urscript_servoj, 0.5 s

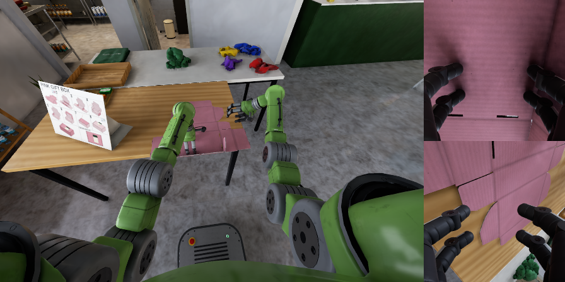R joints 17 31 36 36 80 -113 -55, 697 -207 897, 31 61 -73, 3 76 65, 55, tips 18 -36 147, 18 35 147, -18 35 147, -18 -35 146. L joints -17 13 77 3 37 -112 54, 575 51 817, 0 0 -100, -100 -1 0, 75, tips 18 46 147, 18 -45 147, -18 -45 146, -18 46 146. Torso joints 638. Base. Camera 108 -10 1476, 59 -7 -81, -12 -99 0
servoj([0.2931, 0.5399, 0.6321, 0.6273, 1.3936, -1.9782, -0.9629]) # right
rq_move(144) # right
set_thumb([0.018, -0.036, 0.147]) # right
set_index([0.018, 0.035, 0.147]) # right
set_middle([-0.018, 0.035, 0.147]) # right
set_ring([-0.018, -0.035, 0.146]) # right
servoj([-0.2880, 0.2244, 1.3390, 0.0442, 0.6391, -1.9536, 0.9365]) # left
rq_move(104) # left
set_thumb([0.018, 0.046, 0.147]) # left
set_index([0.018, -0.045, 0.147]) # left
set_middle([-0.018, -0.045, 0.146]) # left
set_ring([-0.018, 0.046, 0.146]) # left
set_torso([0.638])
set_base([0.000, 0.000, 0.0000])

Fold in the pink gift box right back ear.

servoj([0.2932, 0.5609, 0.6042, 0.6262, 1.3942, -1.9569, -1.0241]) # right
rq_move(143) # right
set_index([0.018, 0.036, 0.147]) # right
set_middle([-0.018, 0.036, 0.147]) # right
set_ring([-0.018, -0.036, 0.147]) # right
servoj([-0.2866, 0.2217, 1.3223, 0.0490, 0.6318, -1.9370, 0.9248]) # left
rq_move(102) # left
set_thumb([0.018, 0.045, 0.146]) # left
set_index([0.018, -0.046, 0.147]) # left
set_middle([-0.018, -0.046, 0.146]) # left
set_ring([-0.018, 0.046, 0.147]) # left
set_base([0.000, 0.000, -0.0001])
